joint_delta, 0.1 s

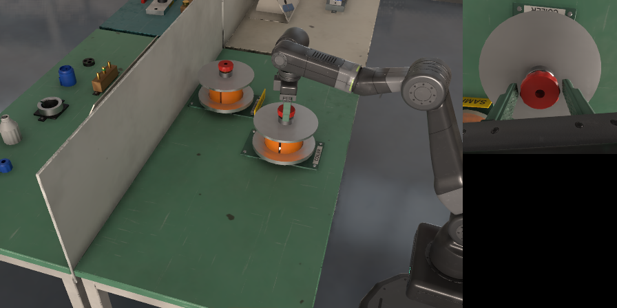R joints 5 37 47 0 95 -19, 637 -112 157, 1 0 -100, -25 97 0, 63. Torso joints 260. Base. Camera 339 1075 1033, 28 -70 -66, -93 -37 0

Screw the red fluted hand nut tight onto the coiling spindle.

R501501499502501189500 B500500500
